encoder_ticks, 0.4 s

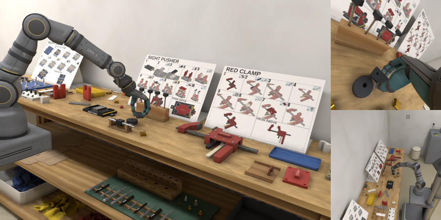R joints 40 20 2 104 -8 19 10, 461 -306 55, 0 0 -100, 75 -66 0, 25, tips 12 18 105, 20 55 106, 6 55 105. Torso joints 493. Base. Camera -452 -1025 422, 81 52 -28, 56 -83 7
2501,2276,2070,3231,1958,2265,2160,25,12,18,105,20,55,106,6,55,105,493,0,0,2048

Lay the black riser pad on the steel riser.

2051,2201,1806,3329,1622,2401,2831,10,14,36,100,18,43,102,5,47,102,493,0,0,2048
